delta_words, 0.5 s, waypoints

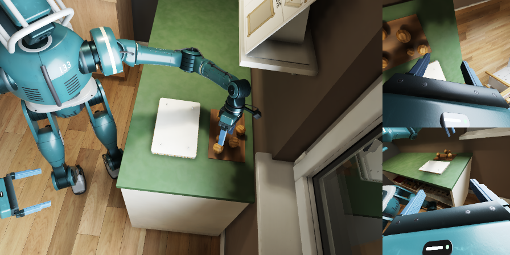R -376 928 311, 84 32 44, 48 -2 -88, 110. L 235 938 540, -4 93 -35, -55 -32 -77, 75. Base. Camera 1165, 9 85 52, 99 -11 0

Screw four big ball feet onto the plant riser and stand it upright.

R right 0 L right 13 down 102 away 41 tipaway 20 ccw 4 tipright 2 B500500500
